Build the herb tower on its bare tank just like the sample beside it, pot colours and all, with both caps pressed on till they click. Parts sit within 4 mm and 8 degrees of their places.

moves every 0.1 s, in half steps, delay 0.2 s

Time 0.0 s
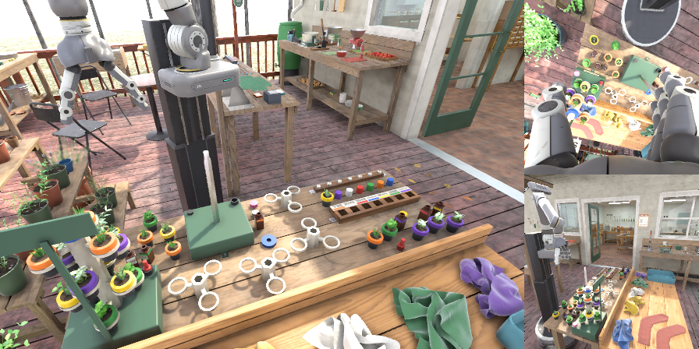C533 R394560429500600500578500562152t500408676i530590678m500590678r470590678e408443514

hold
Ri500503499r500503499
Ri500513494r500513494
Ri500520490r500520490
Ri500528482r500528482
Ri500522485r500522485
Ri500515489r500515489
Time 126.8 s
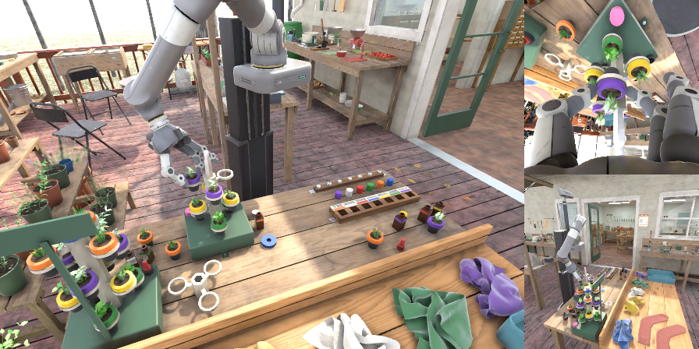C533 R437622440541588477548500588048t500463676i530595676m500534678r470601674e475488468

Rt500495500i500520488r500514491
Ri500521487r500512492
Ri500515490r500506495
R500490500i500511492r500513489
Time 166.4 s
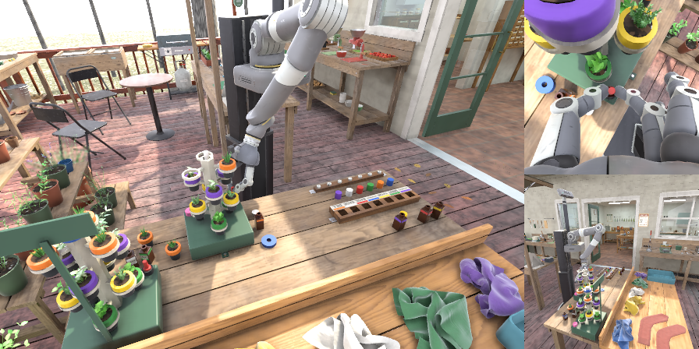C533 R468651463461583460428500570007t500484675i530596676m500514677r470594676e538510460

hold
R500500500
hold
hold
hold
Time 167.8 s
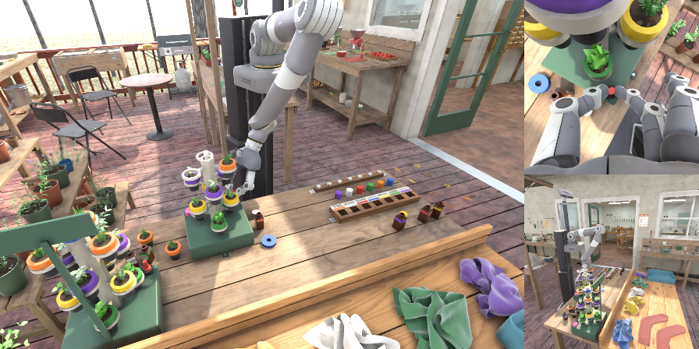C533 R469655462459583461428497569007t500484675i530596676m500514677r470594676e535512459

hold
hold
R501500502
hold
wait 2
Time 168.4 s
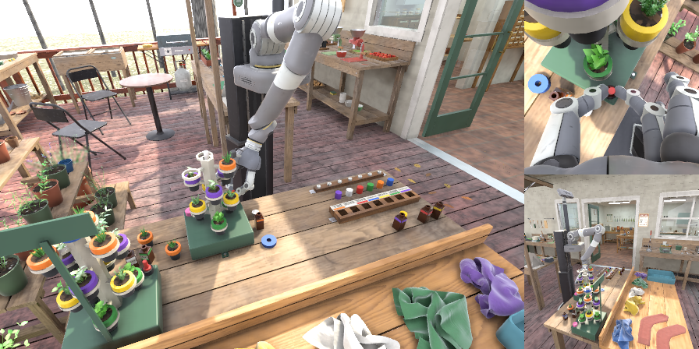C533 R469656463459583461428497570007t500484675i530596676m500514677r470594676e534512458

R500508500
R500516500
R500514500
R500508500e483504494
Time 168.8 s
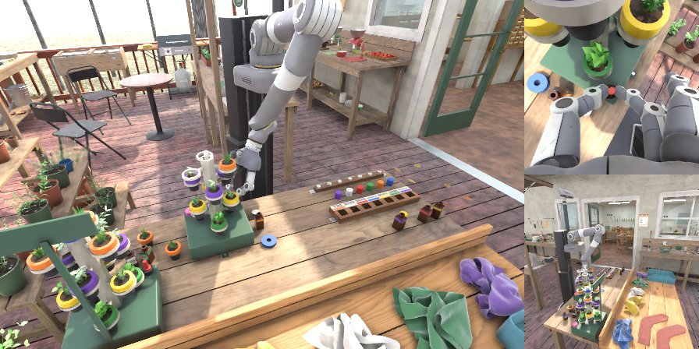C533 R469657463459583462428497570007t500484675i530596676m500514677r470594676e534513458

R500504500
hold
hold
hold
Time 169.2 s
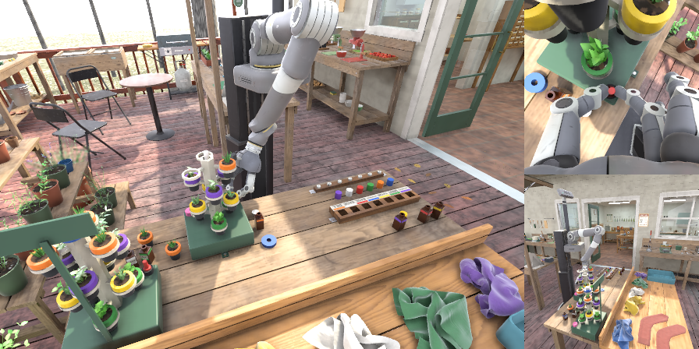C533 R469659463459583461428497570007t500484675i530596676m500514677r470594676e532515457

R500502500t500505498m500492497
Rt500501500m500499500
R500502500t500498500m500501500
Rt500497500m500503500
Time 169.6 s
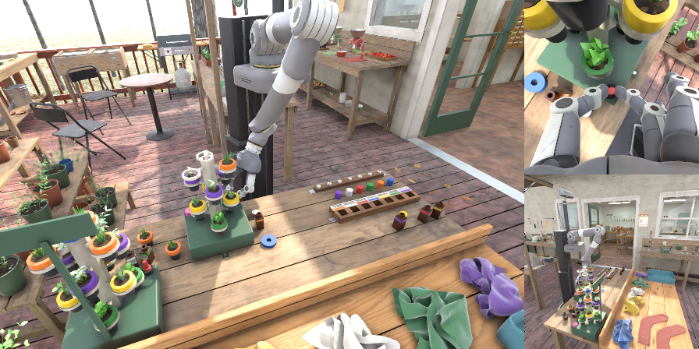C533 R469659463459583461428497570007t500483675i530596676m500514677r470594676e532515457

Rt500496500m500504500
Rt500494500i500508496m500507500r500509496
Ri500516491r500519490
Ri500521487r500520489
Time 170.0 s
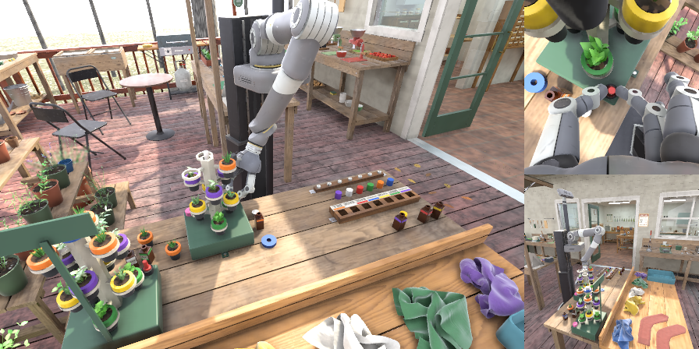C533 R469659463459583461428497570014t500480675i530597676m500517678r470595676e532515457

R500488500t500493500i500518487m500507500r500516490
R500466500t500485500i500510492m500514500r500510492
R495450505500502498500t500480500i500505496m500519500r500506495
R486446513503504497500i500508493r500508493
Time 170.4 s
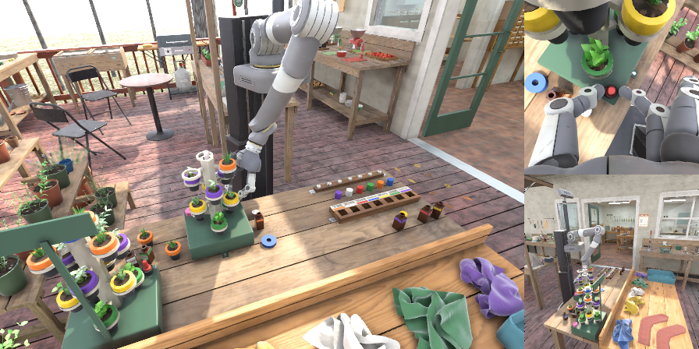C533 R469657463459583462428497570028t500474675i530618663m500525678r470617664e532514457

R469460525506508493500t500490500m500509500r500509492
R444482544511516488500i500505496r500505496e408460497
R422498557515520483500r500504496e373468495
R410502554513518481500i500501499e351468504
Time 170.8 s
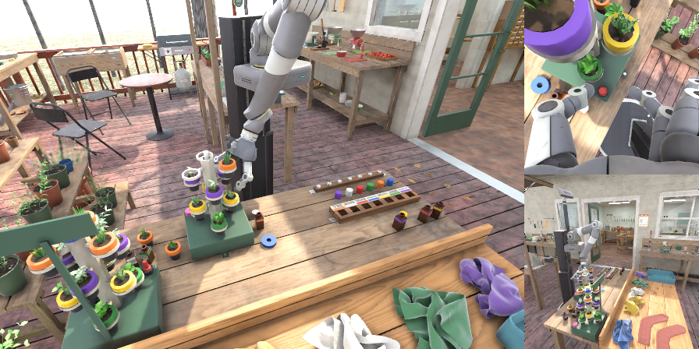C533 R464647467461586466432497573062t500457675i530623658m500541678r470622660e525501459

R404500544513514483500r500502498e346464521
R407494524511512482500e361456537
R410488506510508484500
R413486494510506486500
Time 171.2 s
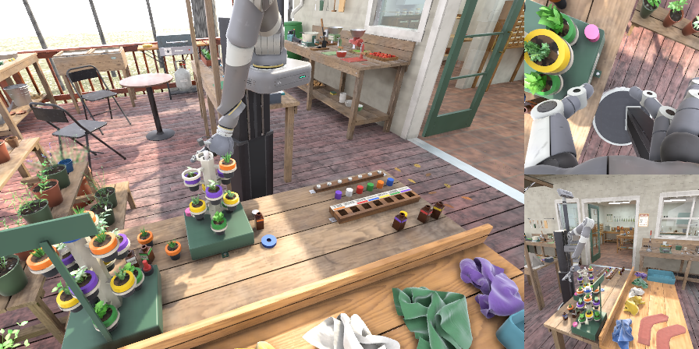C533 R444648478469593480442498581063t500456676i530624657m500542678r470625657e495494460

R429492480507506487500
R444496467507504489500
R454498462507504489500
R456498460507504489500
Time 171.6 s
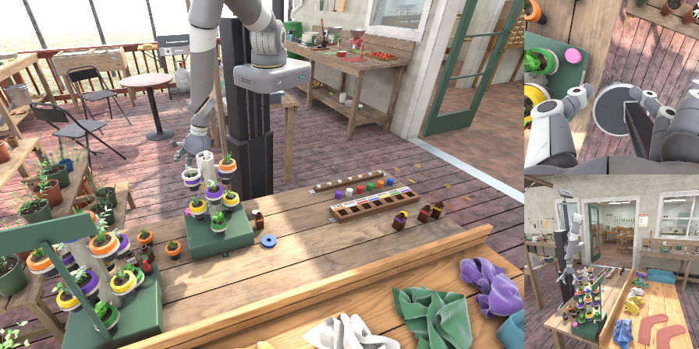C533 R427646475478597487446499584063t500456676i530625657m500542678r470625657e470485472

R456500454504504491500
R461502441504506491500
R466504430505506489500
R472506417505506489500e443536529
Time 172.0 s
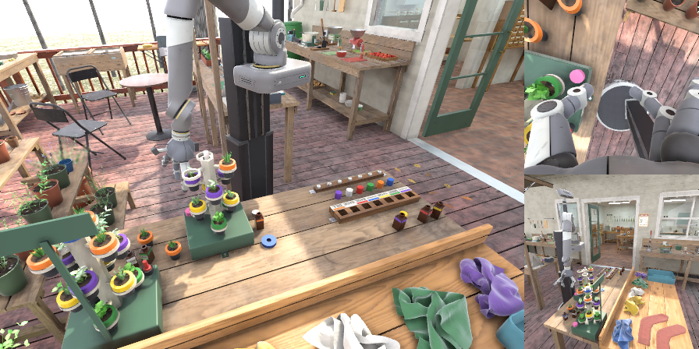C533 R417646465484598493448498586063t500456676i530625657m500542678r470625657e452482484

R481510396503508488500e466550498
R496512375503508488500
R512514369505508489500
R524518372502508490500
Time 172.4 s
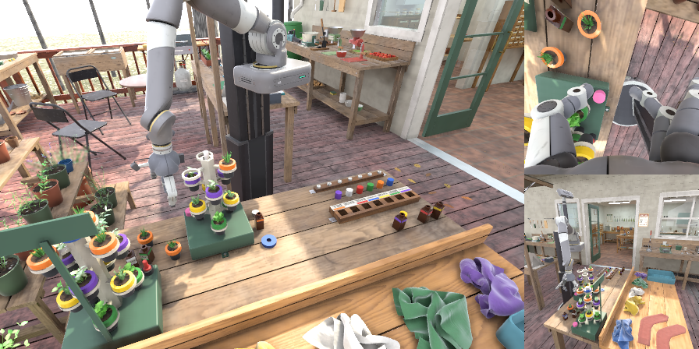C533 R412647444493600497453499588063t500456676i530625657m500542678r470625657e440490490

R530524380501508494500e518576445
R532534399500506498500
R523542432498504500500
R513540464498502500500
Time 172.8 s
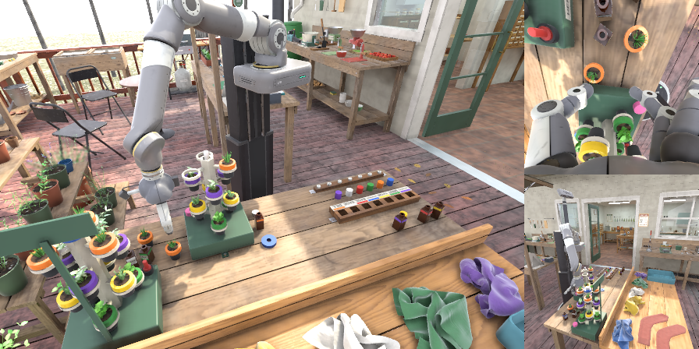C533 R418652417499600501459499591063t500456676i530625657m500542678r470625657e441507479

R503522486
hold
hold
hold
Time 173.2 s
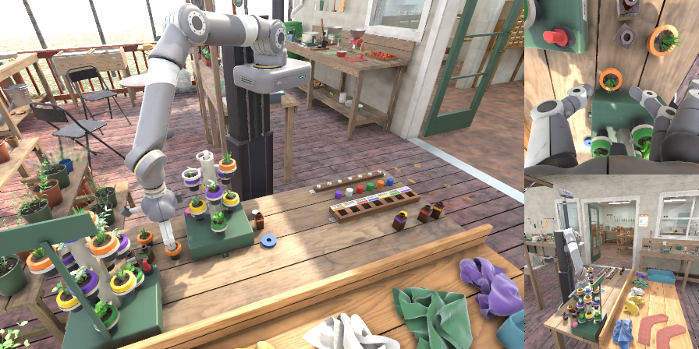C533 R421659409500600501460499592063t500456676i530625657m500542678r470625657e444518473

R500500502
hold
hold
R500524500
R500546500
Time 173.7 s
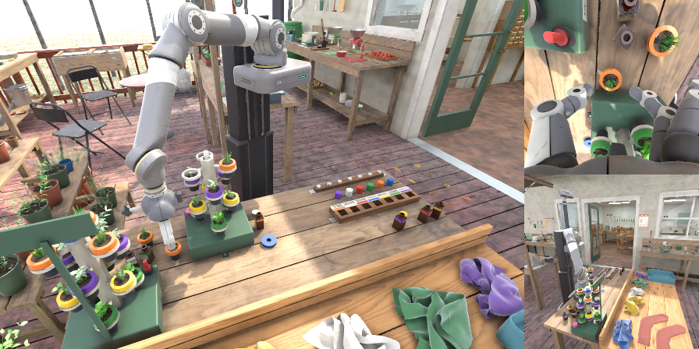C533 R421659409500600500460500592063t500456676i530625657m500542678r470625657e444518473

R500552500
R500542500t500504500m500496500
R500528502t500505500m500495500
R500514500
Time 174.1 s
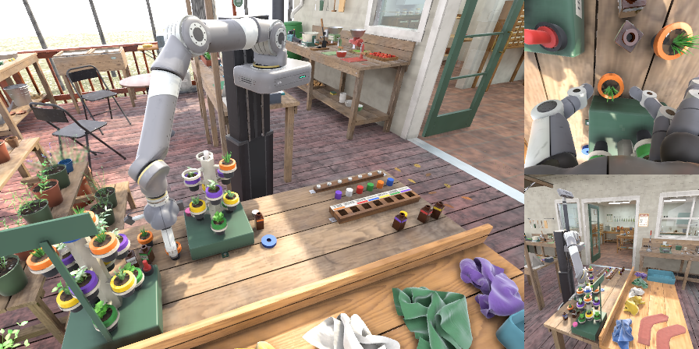C533 R420668409500600500460499592063t500456676i530625657m500542678r470625657e445525472

R500506500t500505500m500495500
R502504500t500505500m500495500
Rm500495500
R500500500t500505500m500495500
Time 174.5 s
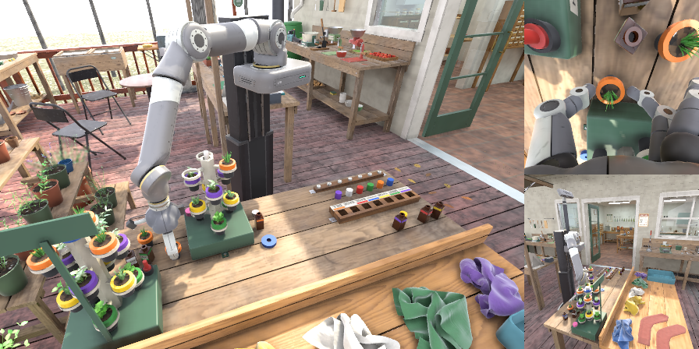C533 R420671409500600500460500592053t500461676i530625657m500537678r470625657e445528471

Rt500501500m500499500
Rt500504499i500498502m500493498r500497502
R500496500t500507499i500494505m500488497r500493506
R500476500t500509498i500493506m500485496r500493506e494480507
R500452500i500492506r500492506e491460512
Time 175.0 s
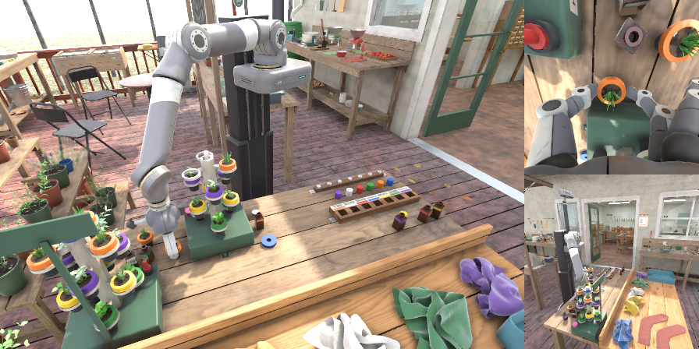C533 R420671409500600500460500592047t500463676i530624658m500534678r470623658e445529471

R501432502t500510498i500492506m500485497r500492506e498442510
R504418501i500492506r500492506e503428513
R509398498500496498500i500492505r500492505
R515382500500494498500i500492505m500485496r500492505
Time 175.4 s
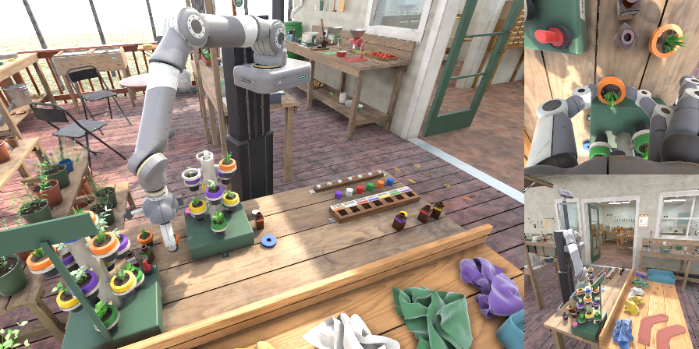C533 R421660410499600500460500592045t500464676i530614665m500532678r470614666e444520473

R516376502500492500500i500492505r500492505
R518376502502490500500i500492505r500492505e517412531
R520376503502490499500i500492504r500492504
R521378505500490498500
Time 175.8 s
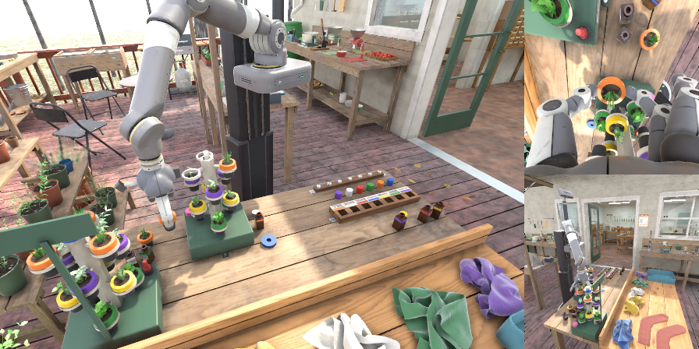C533 R424634410499600499455501589045t500464676i530605672m500533678r470604672e447499477

R526378511500490498500
R532380519502488499500i500496501r500496501e528422546
R541392533502486499500e528424552
R550408546502486499500e535426556
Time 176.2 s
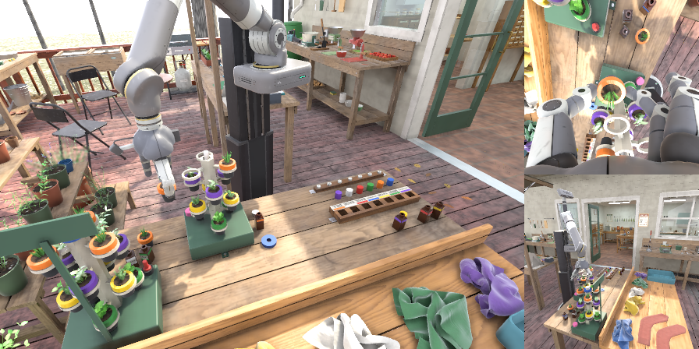C533 R429606411500600499449501586045t500464676i530598675m500532678r470597675e452480486

R554440549502486499500e533440548
R548472545502488499500e524458535
R532508529
R515528514500498498500
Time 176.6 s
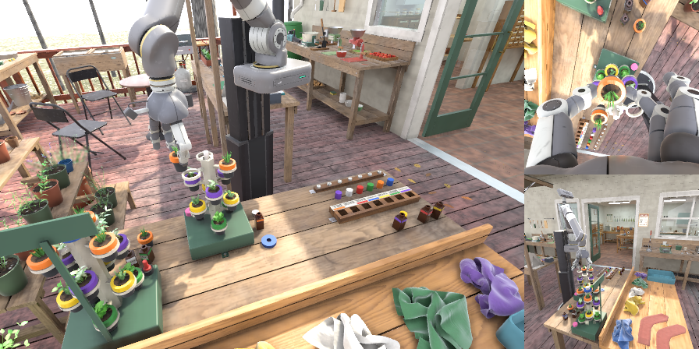C533 R440589421500600499440500580045t500464676i530594676m500532678r470594676e459464498

R507524506500498498500
hold
hold
hold
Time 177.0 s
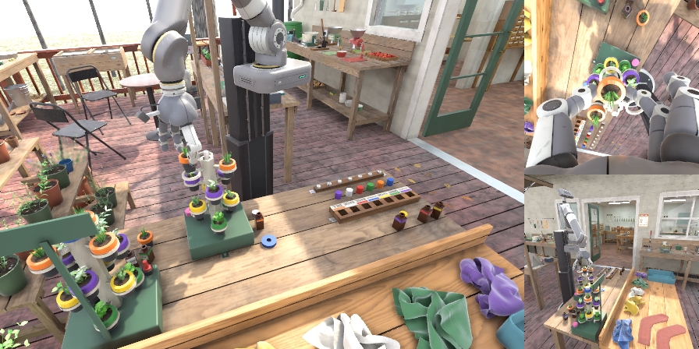C533 R443593425500600500438500578045t500464676i530594676m500532678r470594676e461462500

hold
hold
hold
R500516500
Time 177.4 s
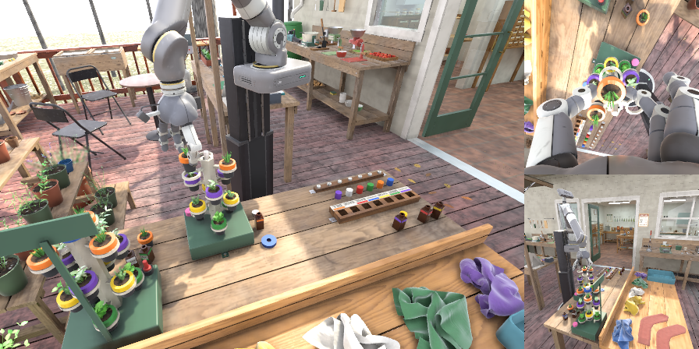C533 R443593425500600500438500578045t500464676i530594676m500532678r470594676e460462500

R499532498
R499538498
R500536498
R502532500
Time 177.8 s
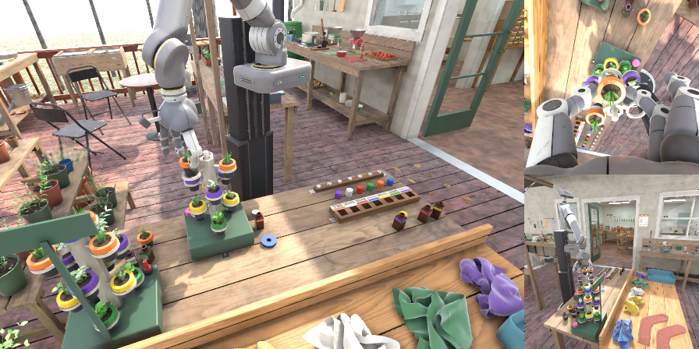C533 R443598424500600500438500578045t500464676i530594676m500532678r470594676e459464498

R502526500t500508498m500489497
R500518500t500503499m500496499
R500508500t500499500m500501500
Rt500498500m500502500
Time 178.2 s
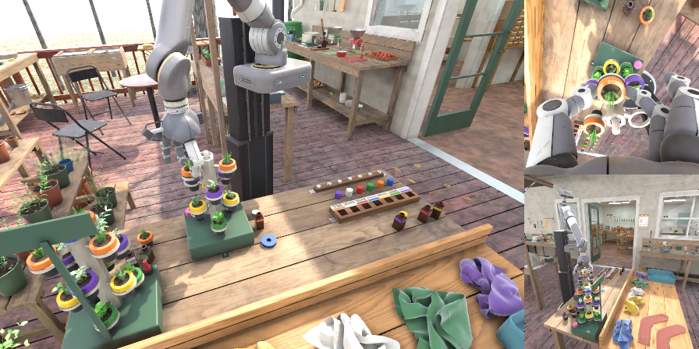C533 R443605424501600500438500578046t500464676i530594676m500533678r470594676e458467495

Rt500496500m500503500
Rt500495500m500504500
R500500500t500492500i500514493m500508500r500513493
Rt500495500i500520489m500506500r500522488
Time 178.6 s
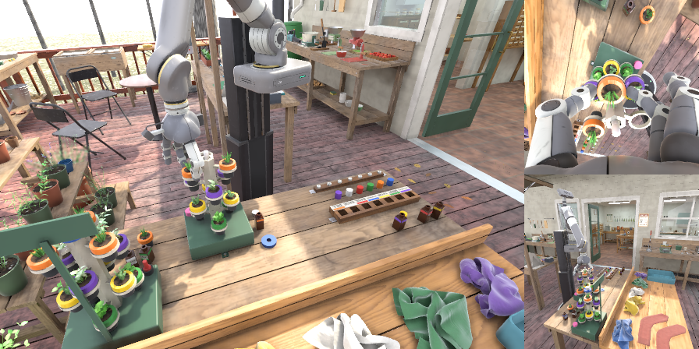C533 R443605424500600500438500578051t500461676i530594676m500536678r470594676e458468494

hold
Ri500517488r500513492
R500492500t500499500r500511492e498498508
R500470500i500509493r500509493e502488515
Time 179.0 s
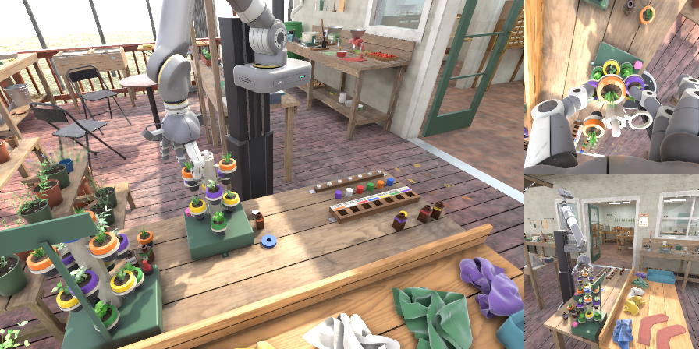C533 R443605424500600500438500578063t500456676i530613666m500542678r470614665e458468494

R500452502i500505496e509476521
R500442502r500502498e514472524
R495446497500498502500e514478520
R482468489497496505500r500502498e505490512
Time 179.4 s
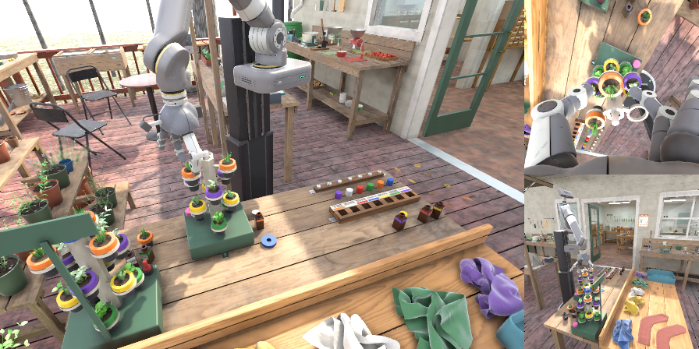C533 R443598424500600500438500578063t500456676i530624658m500542678r470623658e459465497

R467500485494492507500r500503497
R449534481491488510500
R438562482488484514500
R433584489486480515500r500504496
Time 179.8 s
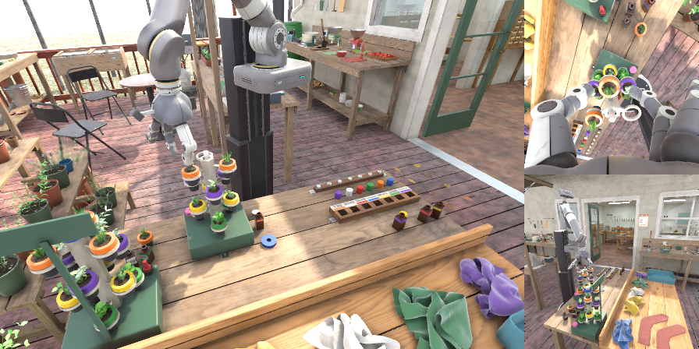C533 R437593422496600496434500575063t500456676i530624657m500542678r470622659e460462500

R430594501484478515500
R428600509484478515500e456548485
R429600513482480514500e456552485
R429600513482480514500e461556482
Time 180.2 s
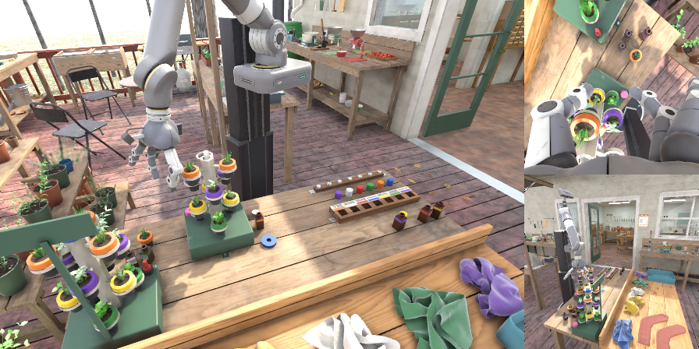C533 R422612419487598485423500564063t500456676i530624657m500542678r470622659e453471495

R429600513482480514500
R429600513481480512500
R431598511481482510500
R437596511483484508500
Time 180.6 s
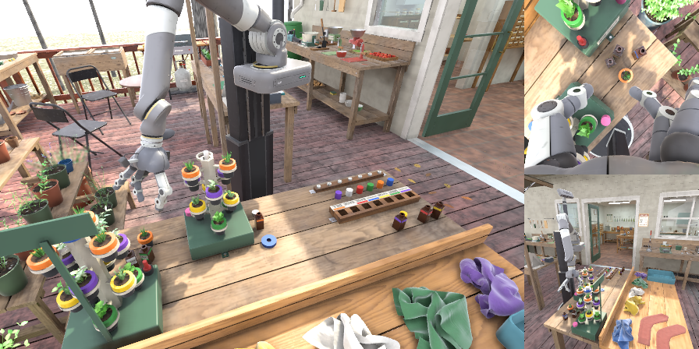C533 R406634421482594470414500551063t500456676i530624657m500542678r470622659e443484491

R454588509488488507500
R474572506492494506500
R489550501495498503500
R496524501
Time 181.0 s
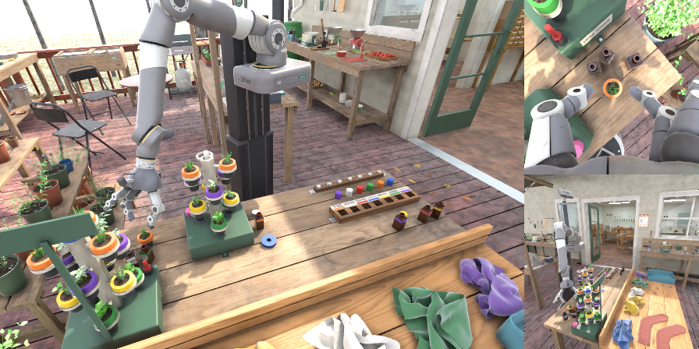C533 R394654423481589459409500541063t500456676i530624657m500542678r470622659e433503489

hold
hold
hold
hold
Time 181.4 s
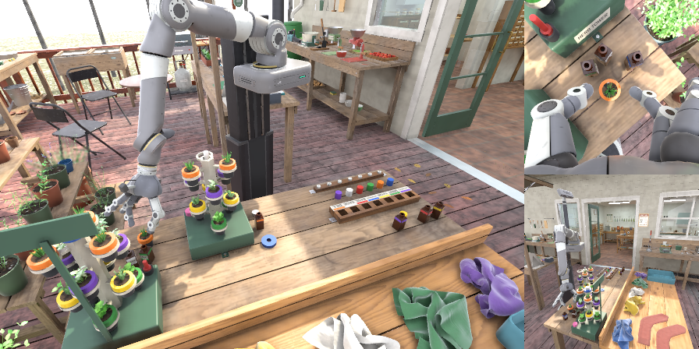C533 R393659423481588457409500541063t500456676i530624657m500542678r470622659e432509487

hold
R502522500e509520482
R502546499e508540475
R500552498e502546482
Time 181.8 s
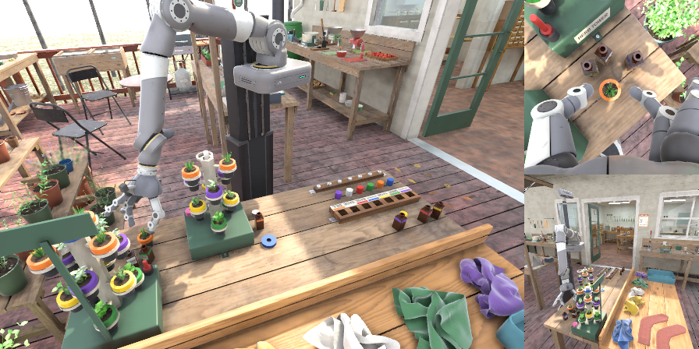C533 R393660423481588457409500541063t500456676i530624657m500542678r470622659e432509487

R498544500t500504500m500496500r500503497e501540486
R501528502t500505500m500495500e502526490
R500514500m500495500e504514493
Rt500505500m500495500r500503497e501508496
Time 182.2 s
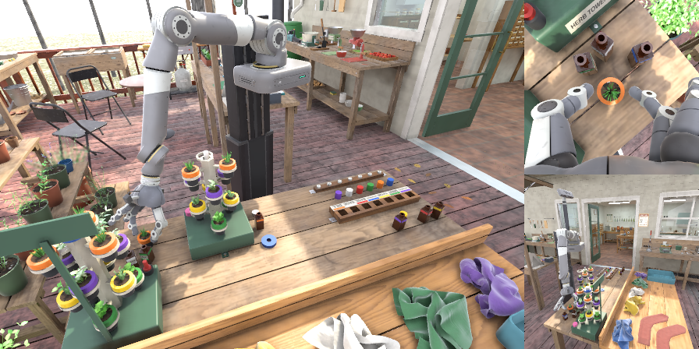C533 R393670423481588457409500541061t500457676i530624657m500541678r470622660e433518483

R500502500t500505500m500495500
Rt500505500m500495500
Rt500505500m500495500
Rt500501500m500499500
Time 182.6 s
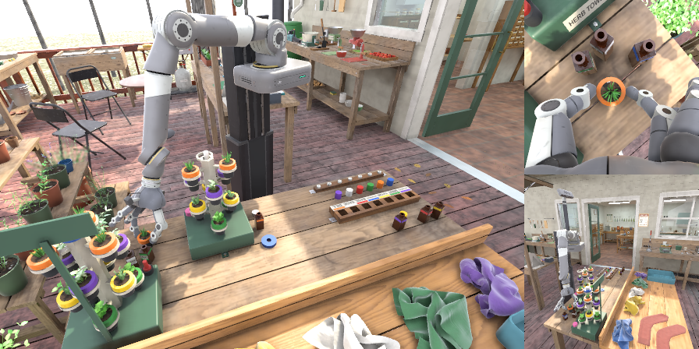C533 R393672423481588457409500541049t500462676i530624657m500535678r470621661e433520483

R500500500t500503499i500498501m500493498r500503497
R500496500t500507498i500493506m500487496r500499501
R500476500t500510498i500492506m500484496r500495504
R500452500i500492506r500493506
R505432503t500510498i500492506r500492506
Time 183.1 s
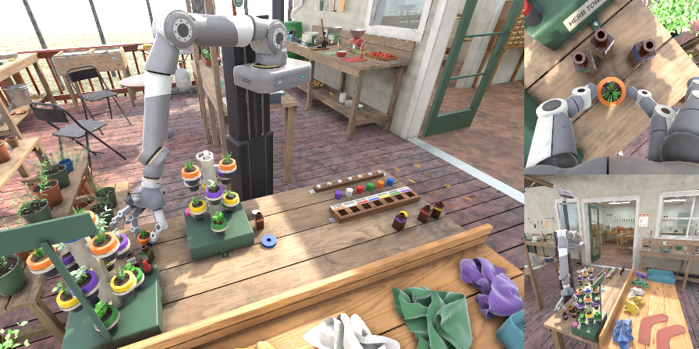C533 R393671423481588457409500541046t500464676i530622659m500533678r470620662e433520482

R511416507i500492505r500493505
R526400513500500500500i500492505
R540390520i500492505r500499501
R549388525i500492505m500485496
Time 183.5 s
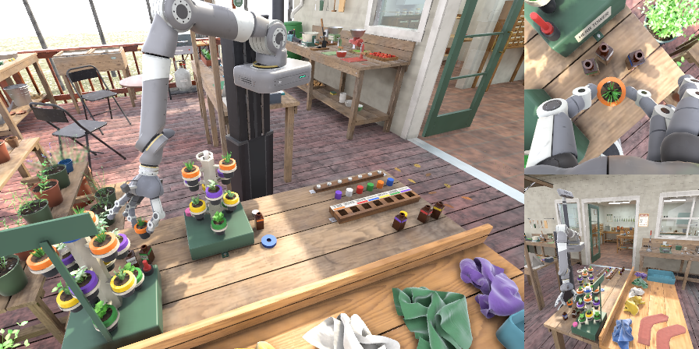C533 R394657424481588457409500541045t500464676i530612667m500532678r470610669e435507486

R554390532i500492504r500501499
R556394539i500492504e553396542
R561398544500498498500i500493504
R568404550500494498500i500495503r500497502
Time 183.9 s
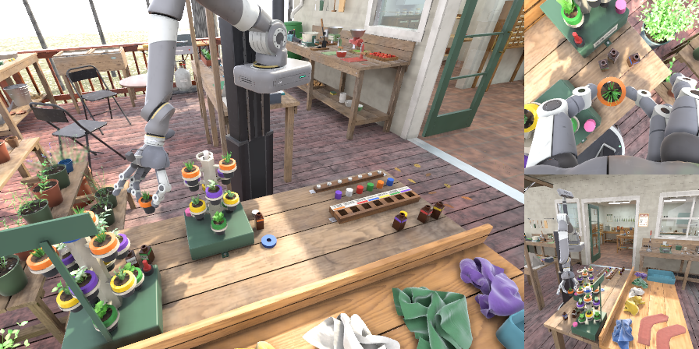C533 R404632429480588457409500542045t500464676i530602672m500532678r470608670e444482491

R569408554500492498500
R575414554500490498500
R584420550502488499500
R592428544502486499500
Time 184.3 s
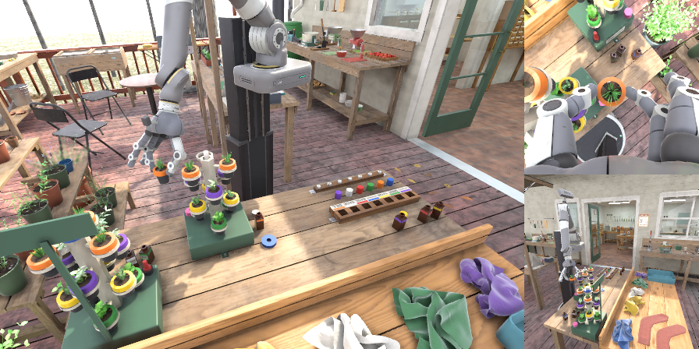C533 R418610440482588456408500539045t500464676i530595676m500532678r470606672e457461505

R594436536500486498500e560450581
R584454525500488498500e556464557
R572476516500490498500e541478533
R548502508500492498500e523492498
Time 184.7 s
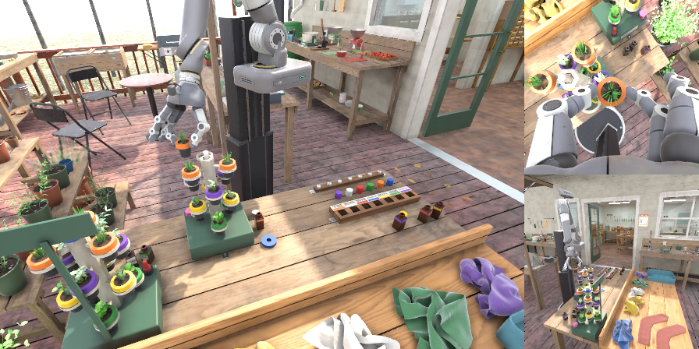C533 R437593450486588455405500530045t500464676i530595676m500532678r470604672e471446524

R525522500e507504473
R511526499e497508470
hold
R501504502
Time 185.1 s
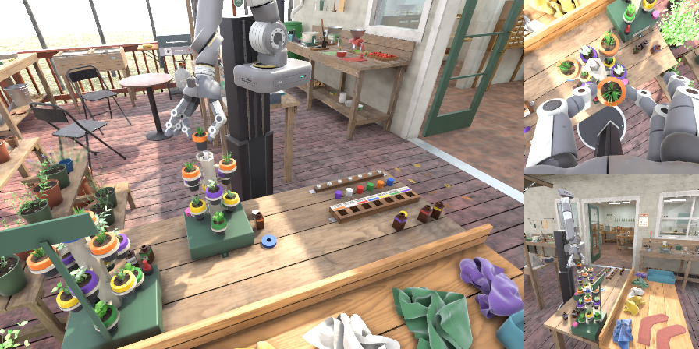C533 R448592453488588454403500525045t500464676i530595676m500532678r470604673e478443525

hold
hold
hold
R502516499
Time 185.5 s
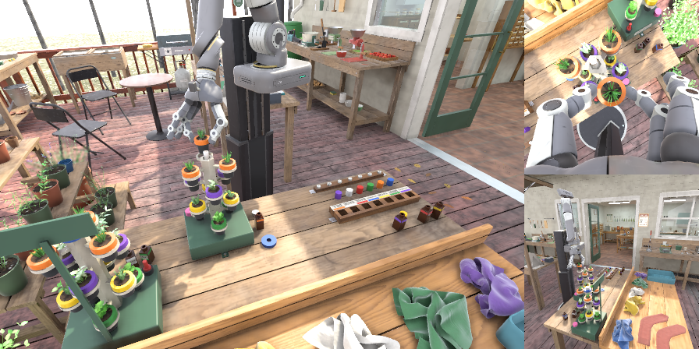C533 R448594453489588454403500525045t500464676i530595676m500532678r470604673e477444523

R504532499
R502538499
R500536500
R500532502
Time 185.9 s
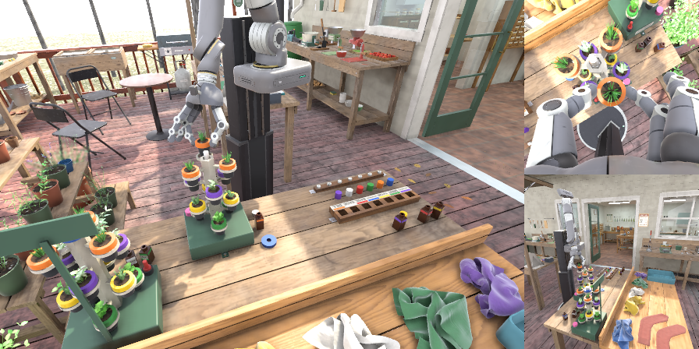C533 R449597453489588454403501524045t500464676i530595676m500532678r470604673e477446519

R500526502t500507498m500489497r500501499
R500516500t500502499m500496499r500501500
R500508500t500499500m500501500
Rt500498500m500502500
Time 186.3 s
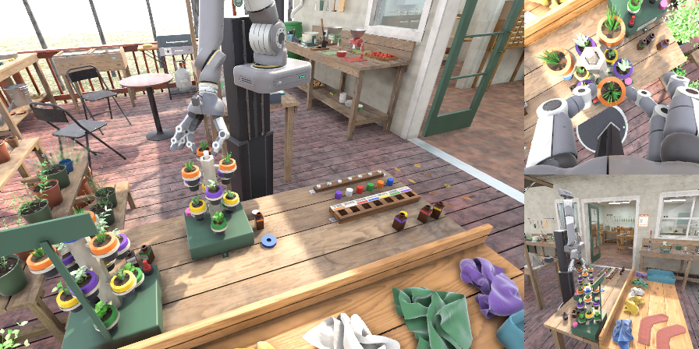C533 R449605453489588454403500524045t500464676i530595676m500532678r470604673e474450510

Rt500497500m500503500r500499501
Rt500496500m500504500
Rt500492500i500514492m500509500r500509494
Rt500494500i500517491m500507500r500508494
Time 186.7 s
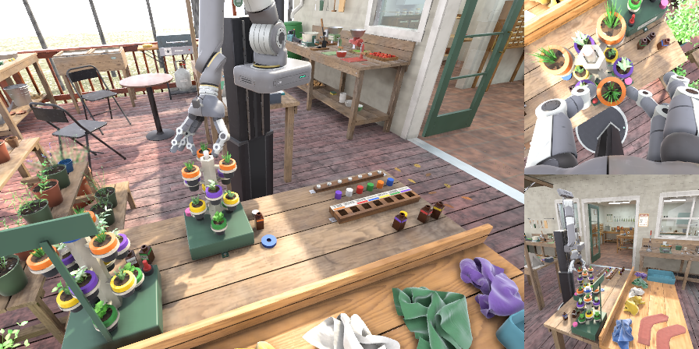C533 R449606453489588454403500525050t500462676i530595676m500535678r470605672e474450509

Ri500517490r500514489
Ri500516489r500511491
R500486500i500513490r500511491
R500464500i500510492r500507494
